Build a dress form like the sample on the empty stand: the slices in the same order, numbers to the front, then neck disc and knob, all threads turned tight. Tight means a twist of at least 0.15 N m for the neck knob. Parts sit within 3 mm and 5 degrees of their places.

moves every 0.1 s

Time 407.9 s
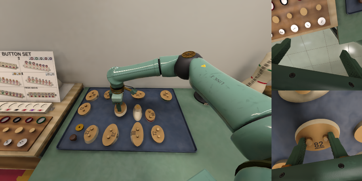C542 R479618345500600500499500400049e545543327 L371569287500600500588500453110e371539218

R512457507500496500500
R525458514500490500500
R539466521500485500500e534483501
R550479525500482500500e540492500
R556489526500482499500e543501498
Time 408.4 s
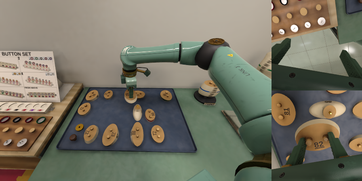C542 R497601355499600500522501403049e561534328 L371569287500600500588500453110e371539218

R558493525500483499500e544504495
R559493523500483500500e542502493
R559492522501482500500e542503490
R559492520501483500500
R560493518500483499500
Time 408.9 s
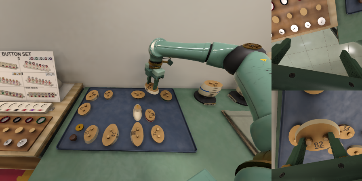C542 R525597366499600500549501413049e584536323 L370569287500600500588500453110e371539218

R560493517500483499500
R560492515501483500500
R561492513501483500500
R562492512501482499500
R562493510500482499500
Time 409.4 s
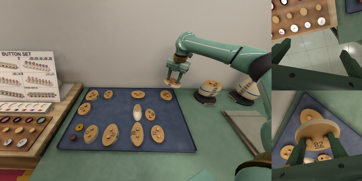C542 R558593374499600500575501434049e600539315 L370569287500600500588500453110e371539218

R562493508500483499500
R562492506501483500500e520499485
R562492504501483500500e518497485
R562493503501483499500
R562495501501482499500
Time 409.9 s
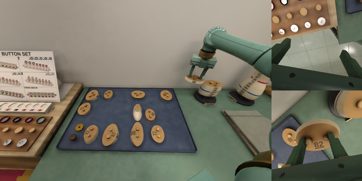C542 R594589377499600500593501464049e611539307 L371569287500600500588500453110e371539218

R563497500501482499500
R563498498501483499500
R556499496501484499500
R545499495500485499500
R529499496500489499500
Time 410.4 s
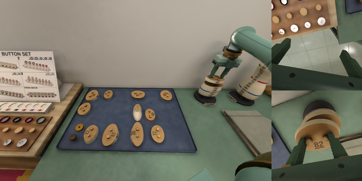C542 R623589375499600500600501493049e614540304 L371569287500600500588500453110e371539218

R512499498
hold
hold
hold
hold
R499500501
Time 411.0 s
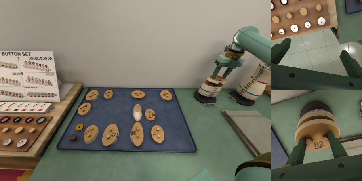C542 R625589375500600500600500495049e614540304 L371569287500600500588500453110e371539218

R498500501
hold
hold
hold
R501505500500499500504
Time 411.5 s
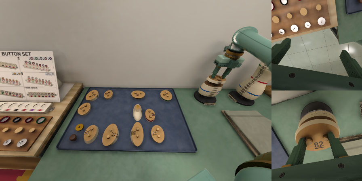C542 R624589375500600500600500495049e614540304 L371569287500600500588500453110e371539218

R501512500500498500500
R500514500
R499511500
R500508500
R500506500
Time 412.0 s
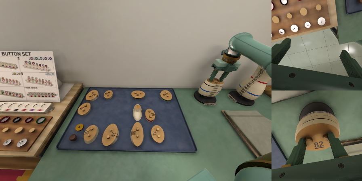C542 R624595376500600500600500497049e614542304 L371569287500600500588500453110e371539218

R500504499
R500501499
hold
hold
R500500500500500501519
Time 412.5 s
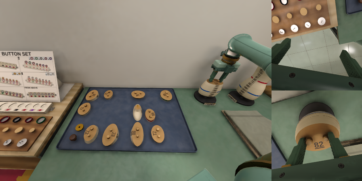C542 R624596376500600500600500497049e614543304 L371569287500600500588500453110e371539218

hold
hold
R500500499
R500490499
R500474499
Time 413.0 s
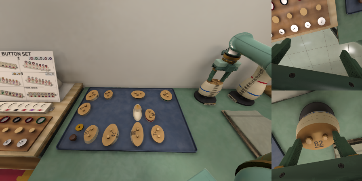C542 R624594376500600500600500497068e614542304 L371569287500600500588500453110e371539218

R490470499500502500500
R472482498500506500500
R455496495500510500500
R444505492499513500500e504498496
R438508490499515501500
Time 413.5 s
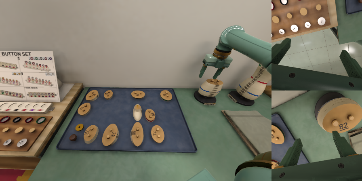C542 R607588374500600501599500483068e616540302 L371569287500600500588500453110e371539218

R436509488499515501500
R436510486499515501500
R436510486499514501500
R436510485499514501500
R436509483499515501500e485497514
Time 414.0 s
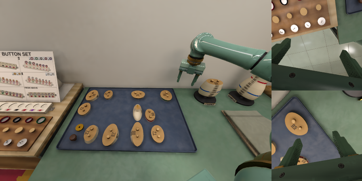C542 R570593366500600501589500455068e612541306 L370569287500600500588500453110e371539218

R436509482499515501500e481496517
R437509482499514501500e476497520
R438510481499514501500e474498520
R438509480499515500500
R439509478500515500500
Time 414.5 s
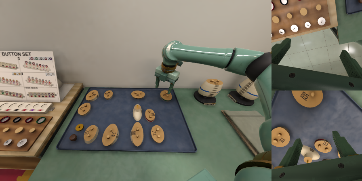C542 R537598357500600500574500432068e599539316 L370569287500600500588500453110e371539218

R439509477500514501500
R440509476499514501500
R441509475499514501500
R441509474500515501500
R441509473500515500500e451495512
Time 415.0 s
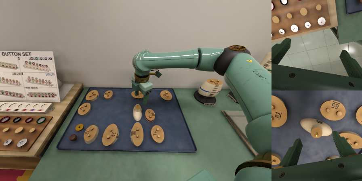C542 R505604343500600500553500415068e577538326 L370569287500600500588500453110e371539218

R442509472500514500500e448495509
R443509471500514501500e447498505
R443510470499514501500
R444511470499515501500
R444512469500515501500
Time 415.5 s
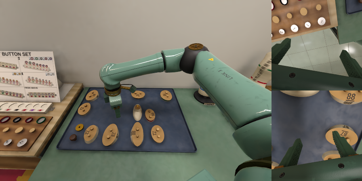C542 R477609330500600500531500405068e547538327 L370569287500600500588500453110e371539218

R445512468500514500500
R445512467500514500500
R446512465500514501500
R454515469500514501500
R468519477500513501500
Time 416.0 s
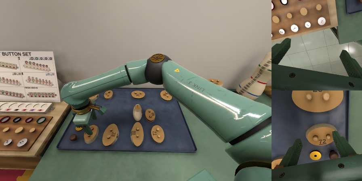C542 R449616312500600500505500400068e519542318 L371569287500600500588500453110e371539219

R483516487500509501500
R493507495
hold
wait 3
R501500500
hold
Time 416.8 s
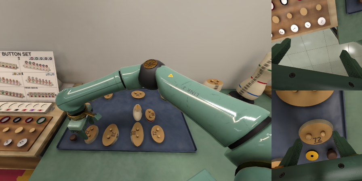C542 R445620309499600500497500400068e514544315 L371569287500600500588500453110e371539218

hold
R501499500
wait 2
R500503501
R499507503501500500500
R499513502
R500516500
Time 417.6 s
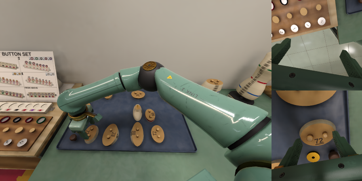C542 R445623310500600500497500400068e513547314 L371569287500600500588500453110e371539218

R500511500
hold
R500500499
hold
hold
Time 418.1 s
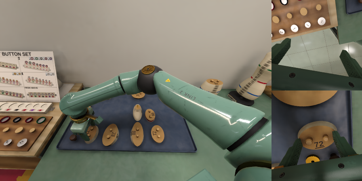C542 R444626310500600500497500400068e513549314 L370569287500600500588500453110e371539218

hold
R501499500500500500460
R501499500500500500460
R500499500500500500460
R500500500500500500490
R500493499500500500490
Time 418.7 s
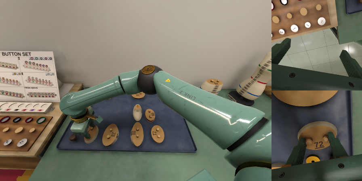C542 R444626310500600500497500400049e513549314 L371569287500600500588500453110e371539218

R501482499500500500490
R505472503
R512467509e513475509
R525470517500497500500e526476515
R541477527500491499500e541483520
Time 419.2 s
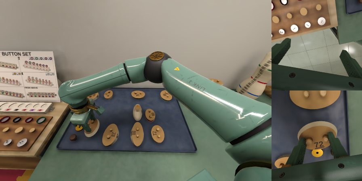C542 R448614312499600501497501400049e520539318 L371569287500600500588500453110e371539218

R552482533499486499500e552490522
R556485534499484499500e556493519
R556486532500485500500
R557485531500485499500
R558486530500484499500
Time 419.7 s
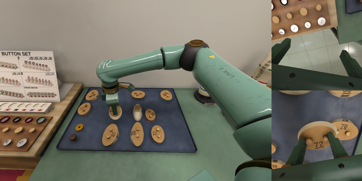C542 R478604331499600500525500403049e549535327 L371569287500600500588500453110e371539218

R559488530500484499500
R560489529500485499500
R560489528500485499500
R560490527500485500500
R561490526501484500500
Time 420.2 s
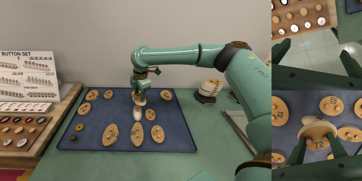C542 R509598346499600500551500414049e578536325 L371569287500600500588500453110e371539218

R562490525501484499500
R562490523500485499500
R562490522500485499500e538500480
R563490521500485500500
R563489520500485500500
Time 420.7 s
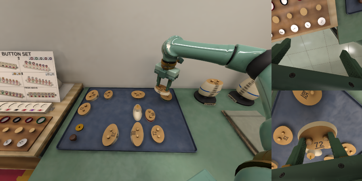C542 R542593359499600500574501432049e600537315 L370569287500600500588500453110e371539218

R564490519501485499500
R563490518501485499500
R563490516501485499500
R564490515501484499500
R565490514501484499500
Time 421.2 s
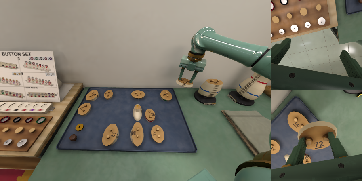C542 R576588368500600500590500456049e612539306 L371569287500600500588500453110e371539218

R564491514500485499500
R564492513500485499500
R565495511501485499500
R566497510501485499500e500497500
R560498507501486499500
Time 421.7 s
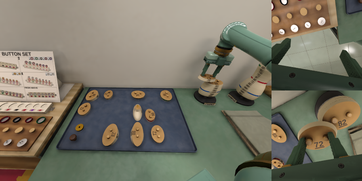C542 R610584374499600499599500483049e615539303 L370569287500600500588500453110e371539218

R547499505501487499500
R530500502501491499500
R514499501501496499500
hold
hold
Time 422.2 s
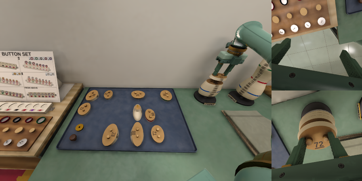C542 R625584376500600500600500497049e613539305 L370569287500600500588500453110e371539218

hold
hold
R499508500500500500504
R498515500
R499516500
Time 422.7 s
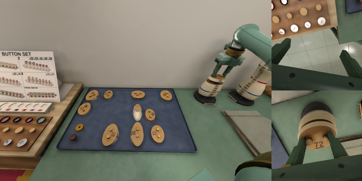C542 R624587376500600500600500497049e613540305 L371569287500600500588500453110e371539218

R500512500
R500509499
R500506499
R500503500
R500501500
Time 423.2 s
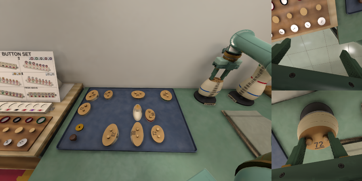C542 R624592376500600500600500497049e614542305 L371569287500600500588500453110e371539218

hold
hold
R500501499500500501519
hold
hold
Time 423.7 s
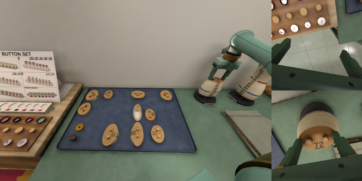C542 R624592376500600500600500497068e614542304 L371569287500600500588500453110e371539218

R500499500500500500500
R500490500
R500473500
R490470500500503500500
R472482501500509500500
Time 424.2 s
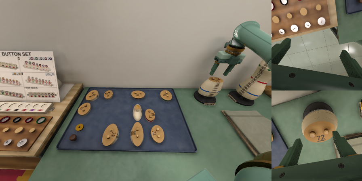C542 R621583376500600500600500493068e613539305 L370569287500600500588500453110e371539219

R455496501499515500500
R444504499499519501500
R438509495499520501500e499499501
R436511492499521501500e497497502
R436513489499521501500
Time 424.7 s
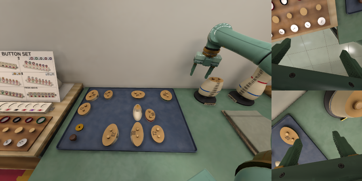C542 R594586375500600500593500462068e612539306 L371569287500600500588500453110e371539218

R438515486499521501500
R440516482499521501500
R440516479500521501500
R441517476499521501500
R442517473499521501500
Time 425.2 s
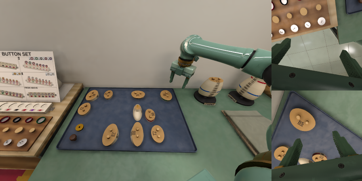C542 R559595364500600500569500427068e608540310 L371569287500600500588500453110e371539218

R444516470499521500500
R446516467499521500500e481497514
R447516464499521501500
R449516462499521501500
R455521462499520501500
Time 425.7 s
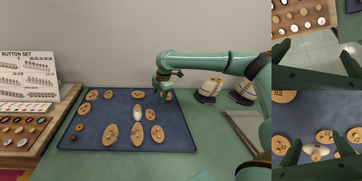C542 R533603348500600500539500408068e597539317 L371569287500600500588500453110e371539218

R462529465499520501500
R474535474499520501500
R488537487500518500500
R497528496500513500500
R500513499
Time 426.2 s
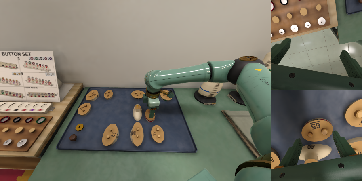C542 R522620337500600500506500400068e589545321 L371569287500600500588500453110e371539218

R500502500500501501500
hold
hold
R501508498
R502516497500499500500
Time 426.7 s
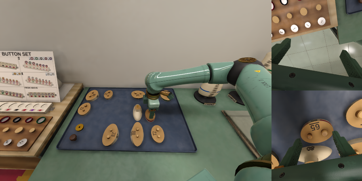C542 R522621337500600500506500400068e589546321 L371569287500600500588500453110e371539218

R502515498
R501510499
hold
R500501499
hold
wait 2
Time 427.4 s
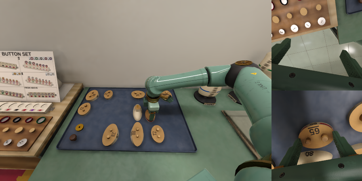C542 R522626337500600500507500400068e589549321 L371569287500600500588500453110e371539218

R500500499500500500460
R500500500500500500460
R500499500500500500460
R500499500500500500490
R500497499500500500490
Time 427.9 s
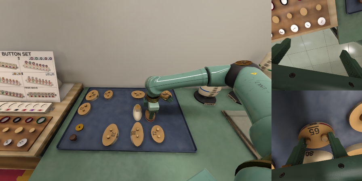C542 R522626337500600500507500400049e589549321 L371569287500600500588500453110e371539218

R501488499500500500490
R501476500
R500464500
R502456501500502500500
R511454511500510499500e509473495
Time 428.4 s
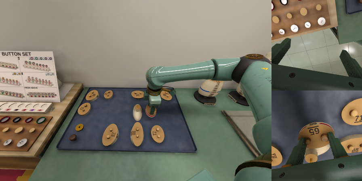C542 R522615337499600500507500400049e591542320 L371569287500600500588500453110e371539218

R523457523499520499500
R536467533499525500500
R546477537500526500500
R552482538500526499500
R554483536500526499500
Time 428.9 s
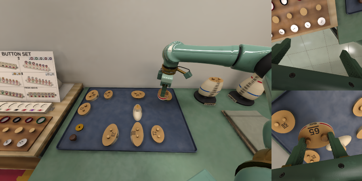C542 R542596353499600500464499407049e602534314 L371569287500600500588500453110e371539218

R555483533500526499500
R557482531501525499500
R559482527501525499500
R561482524500526499500
R562483520500526499500
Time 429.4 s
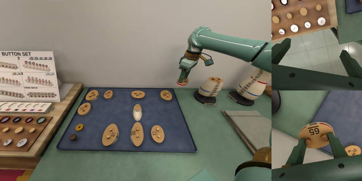C542 R572587369500600499426499433049e610534308 L371569287500600500588500453110e371539218

R563484517501526499500
R564487514501526499500e507496494
R566490511500526499500
R567494508500526499500
R565497505501525499500
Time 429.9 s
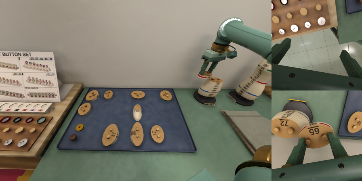C542 R606581376499600499403499475049e612534305 L370569287500600500588500453110e371539219

R555499501501523499500
R542499497500520499500
R523499497500512498500
R508500499
R501500500500501499500
